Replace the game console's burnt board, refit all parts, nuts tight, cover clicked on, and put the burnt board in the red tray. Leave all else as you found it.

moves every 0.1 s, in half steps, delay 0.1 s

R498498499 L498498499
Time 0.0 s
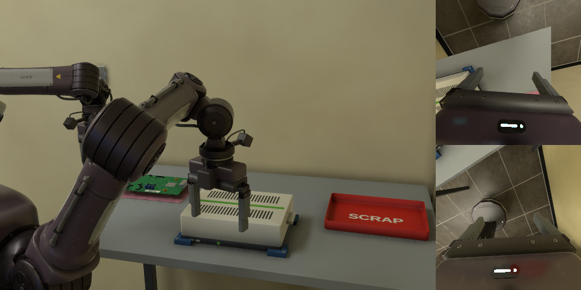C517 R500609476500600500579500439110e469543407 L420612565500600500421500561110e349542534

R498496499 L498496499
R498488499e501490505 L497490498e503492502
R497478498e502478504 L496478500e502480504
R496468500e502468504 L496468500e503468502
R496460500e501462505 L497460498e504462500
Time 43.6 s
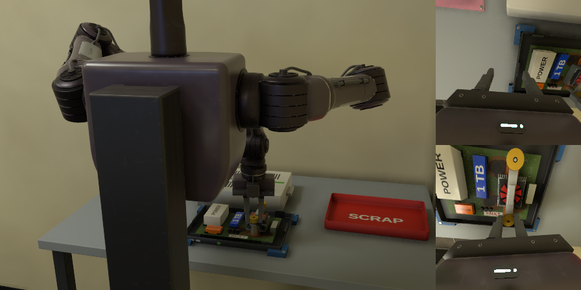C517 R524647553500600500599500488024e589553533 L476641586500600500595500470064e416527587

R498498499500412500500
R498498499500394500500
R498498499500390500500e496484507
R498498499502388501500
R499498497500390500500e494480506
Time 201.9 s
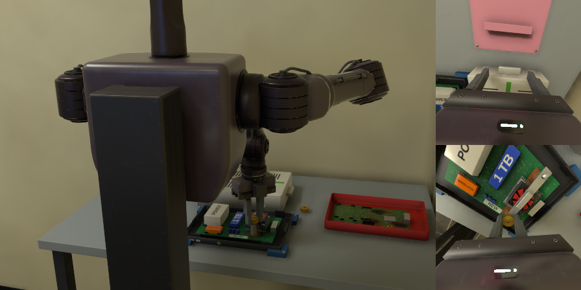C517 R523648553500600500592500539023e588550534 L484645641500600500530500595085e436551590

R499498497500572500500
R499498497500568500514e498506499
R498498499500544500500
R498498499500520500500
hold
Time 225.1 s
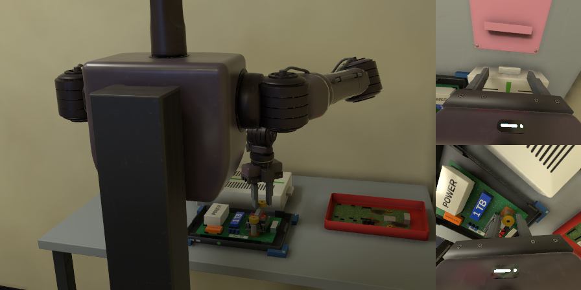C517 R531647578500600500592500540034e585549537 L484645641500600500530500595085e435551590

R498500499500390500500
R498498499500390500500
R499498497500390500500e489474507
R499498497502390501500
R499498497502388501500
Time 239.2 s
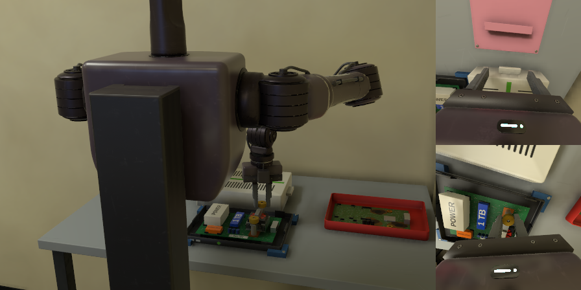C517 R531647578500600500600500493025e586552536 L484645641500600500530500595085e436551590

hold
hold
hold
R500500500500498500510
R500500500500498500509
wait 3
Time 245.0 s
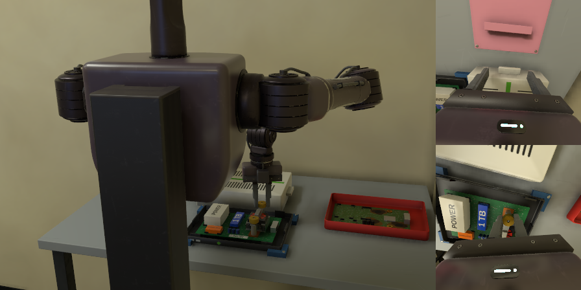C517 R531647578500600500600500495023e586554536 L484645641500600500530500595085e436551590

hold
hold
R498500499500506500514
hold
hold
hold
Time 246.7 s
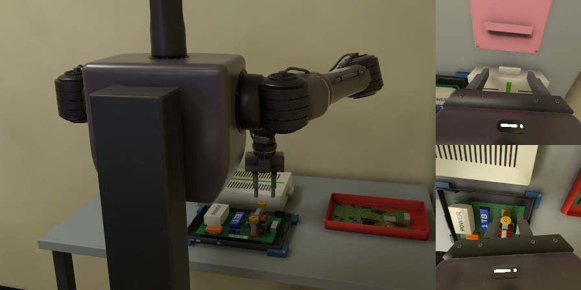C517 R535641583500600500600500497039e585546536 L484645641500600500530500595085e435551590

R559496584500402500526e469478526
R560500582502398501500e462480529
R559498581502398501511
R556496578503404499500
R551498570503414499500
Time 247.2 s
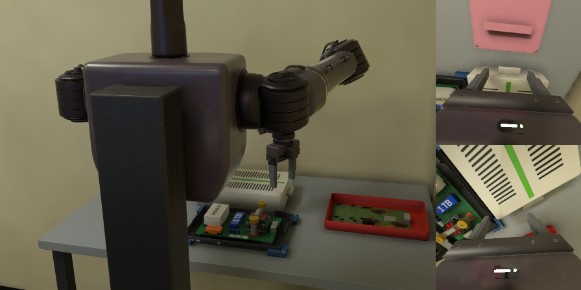C517 R552640606500600499563501578083e577539542 L484645641500600500530500595085e435551590

R539508551501440498500e456524532
R525518533501470498500e467540525
R515524518500490500500
R508522510
R505512503
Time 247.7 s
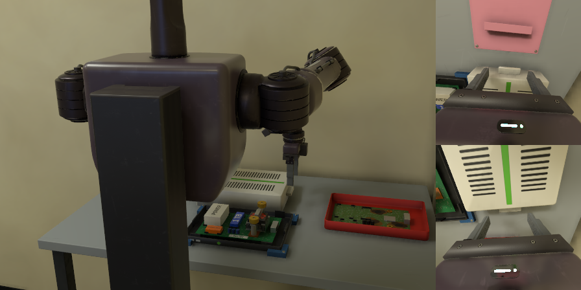C517 R560644618500600499530501595083e568543549 L484645642500600500530500595085e435551590

hold
hold
hold
hold
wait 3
R499498495
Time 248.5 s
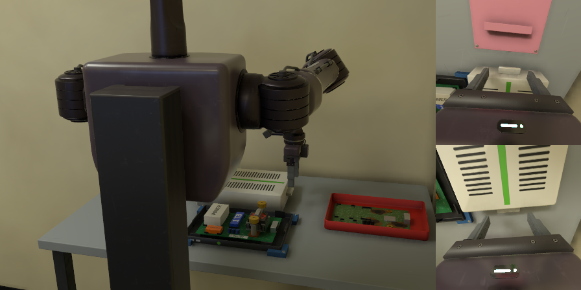C517 R560645619500600500530500595083e567545549 L484645641500600500530500595085e435551590

hold
hold
hold
R495516497 L504516498
R491534499 L509536501
R494550499 L505552499
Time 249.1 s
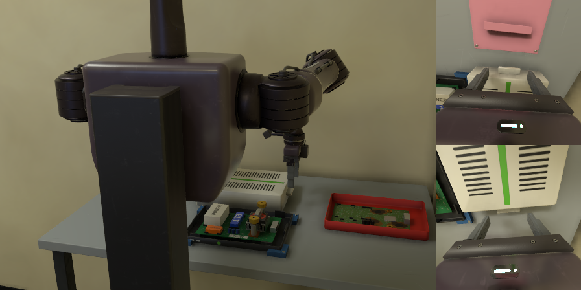C517 R560646619500600500530500595083e567546549 L485646642500600500530500595085e436552590

R498554499e475552511 L501556498
R498548496e477548507 L499546497
R499532495e480534507 L498530496
R499514495 L497514494
hold
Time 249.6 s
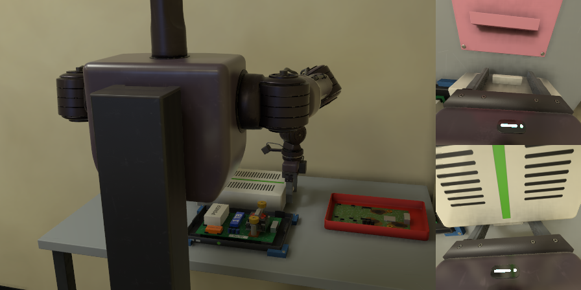C517 R559659619500600499530501595083e563555551 L486659642500600500530500595085e443560588

hold
R499498497500500500467 L498498496500500500465
R499498497
R499498495
L497498494
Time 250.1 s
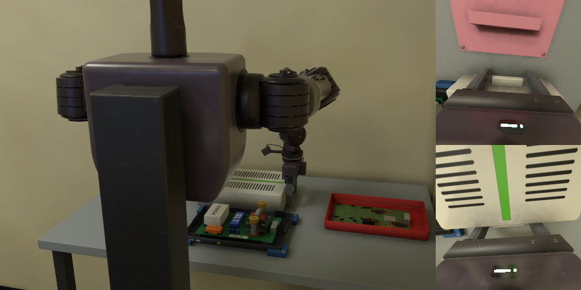C517 R559660619500600500530500595083e563556551 L486660642500600500530500595085e443561587

hold
hold
hold
hold
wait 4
L497496494
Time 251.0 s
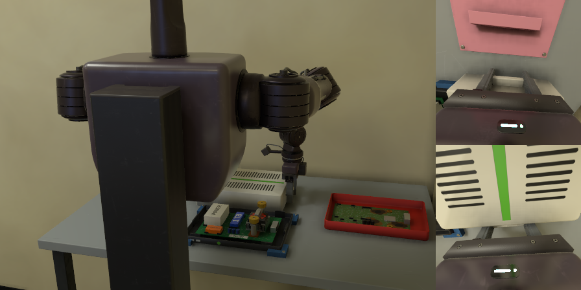C517 R559660619500600500530500595059e563556551 L486660642500600500530500595060e443561588

hold
hold
hold
R499474495 L499474495
R499448495 L497448494
R499428495 L497426494
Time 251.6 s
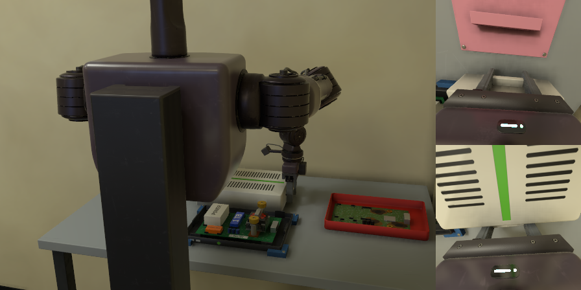C517 R559658619500600500530500595059e564555551 L486658642500600500530500595060e442559588

R497418489 L497418489
R497420470500500500500 L495420469e465452507
R494432448 L492432447e450448505
R489458421 L489458421e441456502
R487482404 L485480403e443464499
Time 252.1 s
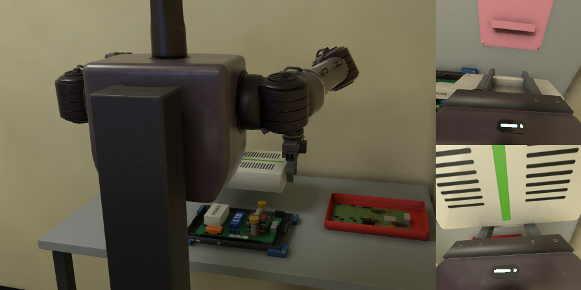C517 R559639613500600500530500595059e575542545 L485639636499600501529499596060e430546590

R486496394 L486496394e448478497
R488498395 L486500394e455492497
R485500396 L485502396e458498496
R486500399 L484500398e465504496
R486500401 L485500400e470504496
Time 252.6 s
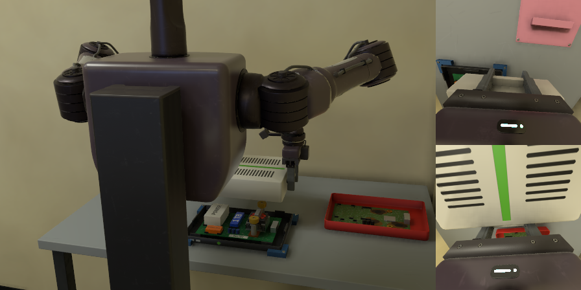C517 R555637586501600500530500596059e591538529 L481636609499600501529499596060e415540590

R487500404 L486500406e479504497
R490500419 L490500419e488498497
R492500435 L491500437e499484497
R493504454 L493504454e501488498
R494510466 L494510466e500498500
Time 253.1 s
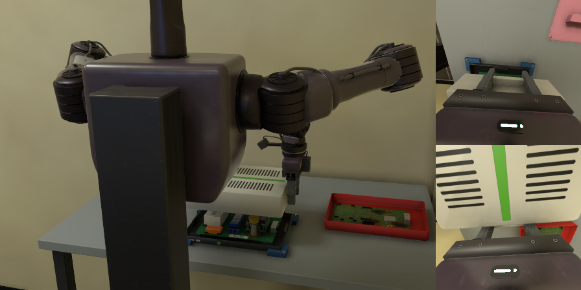C517 R552637563501600500530500596059e599539515 L478636586499600501529499596060e411538589

R497518477 L496518479e499512502
R498522487 L498522487e505516503
R498534492 L497534494
R498542496 L498542496e502536504
R498540499 L498540499
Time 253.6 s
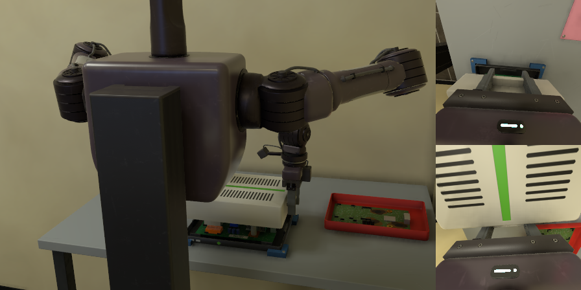C517 R551642558500600500530500595059e601542514 L478642581499600500529500596060e412540589

R500530500 L498530499
R499516497 L498516499
hold
R499498497
hold
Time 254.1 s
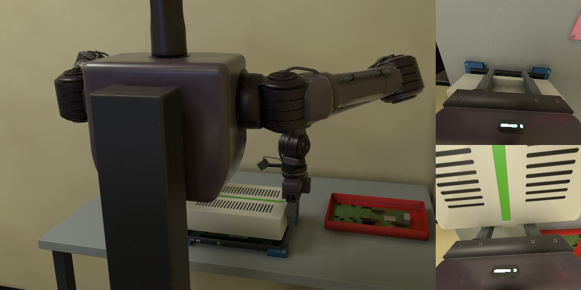C517 R551649558500600500530500595059e600545516 L478649581499600500529500596060e413546590

hold
hold
hold
R500506500 L498506499
R499514502 L499514502
R499516502 L499518502
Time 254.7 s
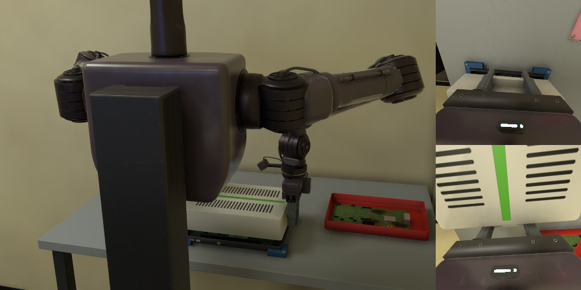C517 R551650558500600500530500596059e600546516 L478650581499600500529500596060e413546590

R500514500e494502510 L497516501
R498514499 L497514498
R499512497 L498514499
R501508498 L498508499
hold
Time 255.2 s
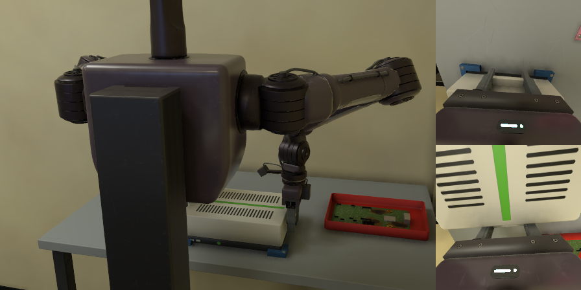C517 R551654558500600500530500595059e599547517 L478654581500600500529500596060e414549590

hold
R500510500 L498510499
R498514499 L498514499
R498518499 L498518499
R498520499 L498520499
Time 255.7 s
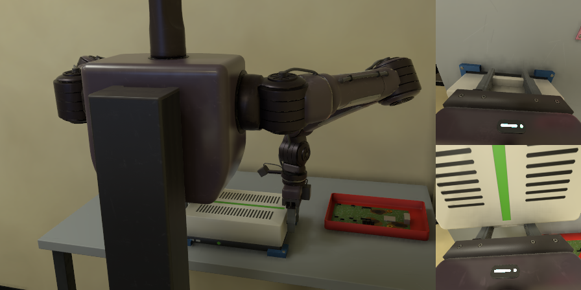C517 R551654558500600500530500595059e599547518 L478654581500600500529500596060e414549590

R498522499 L498522499
hold
hold
R498516499 L498516499
R498508499 L498508499
R498502499 L498502499
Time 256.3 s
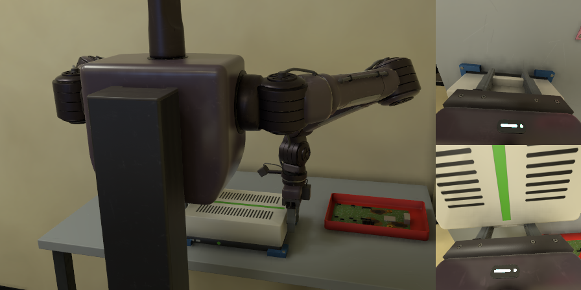C517 R551654558500600500530500595059e599547518 L478654581500600500529500596060e414550590

R499496497 L498496499
hold
R499494497
hold
hold
R498496499
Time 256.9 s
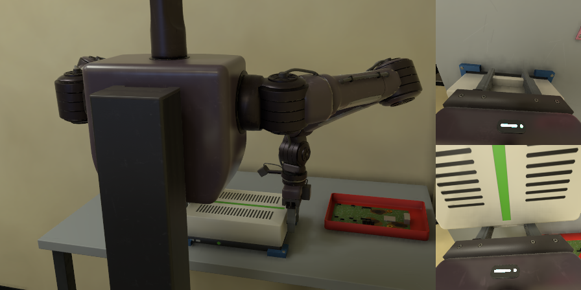C517 R551654558500600500530500595059e599547517 L478654581500600500529500596060e413549590

R498498499500500500525 L498500499500500500525
hold
hold
hold
hold
R499500497
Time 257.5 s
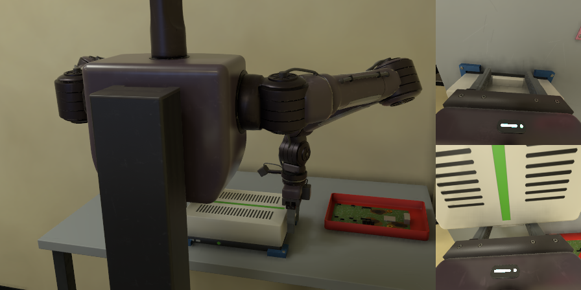C517 R551654558500600500530500595075e599547517 L478654581500600500529500596083e413549590

R499496497 L497496498
R505478496 L491478499
R511458493 L485456502e481468496
R519440488 L476438502
R526428480 L466430498
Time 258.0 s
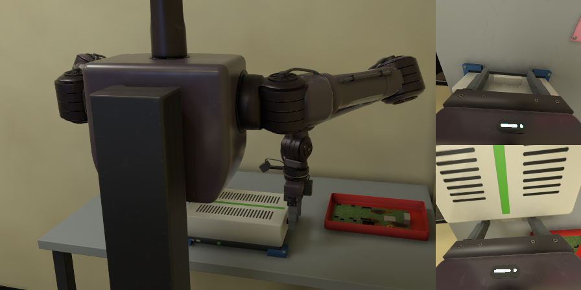C517 R553650558500600500530500595084e601545514 L476650582500600500529500596085e411546589

R532426473 L455428494
R535432465 L449432493
R530446469 L456446492
R523462477e506488462 L466462494e469470482
R512482488 L481482496e487476490
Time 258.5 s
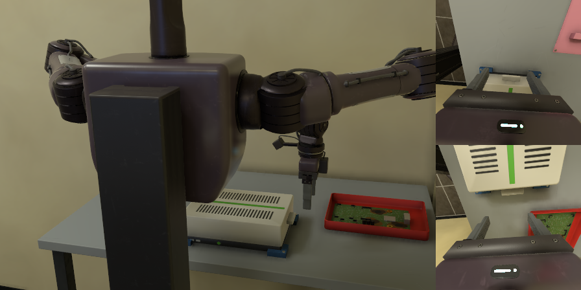C517 R561632551500600500530500595084e606540497 L465632581500600500529500596085e396537584

hold
hold
hold
hold
hold
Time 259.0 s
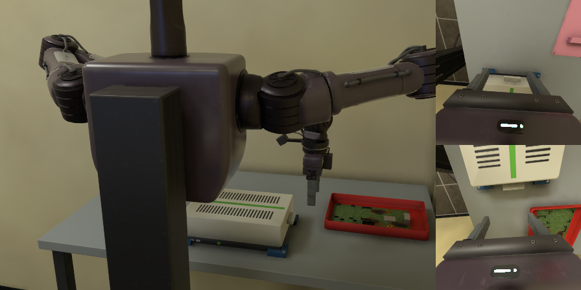C517 R563630550500600500530500595084e606539495 L463630581500600500529500596085e394534582

R499498497 L498498499
R499498497 L499500502
hold
hold
hold
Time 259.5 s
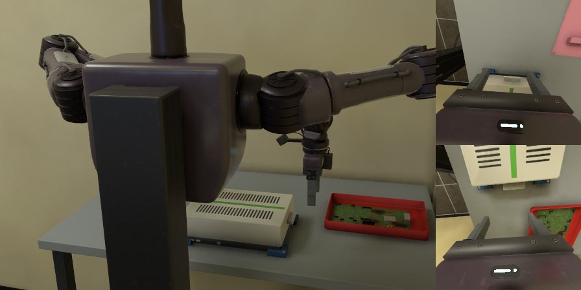C517 R563629549500600500530500595084e606539494 L463630581500600500529500596085e394534583

hold
hold
hold
hold
hold
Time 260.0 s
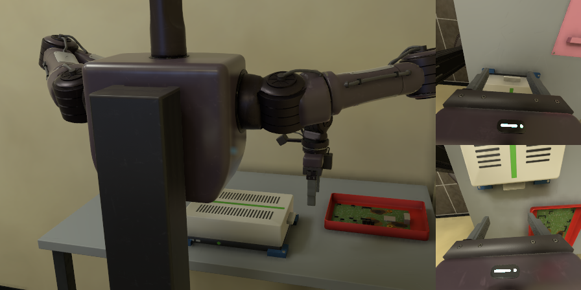C517 R563629549500600500530500595084e606539494 L463630581500600500529500596085e394534583

hold
hold
hold
hold
hold
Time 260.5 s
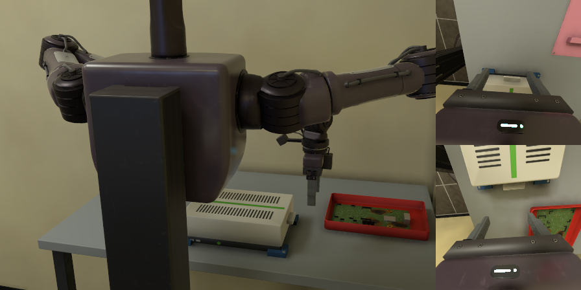C517 R563629549500600500530500595084e606539494 L463630581500600500529500596085e394534583

done
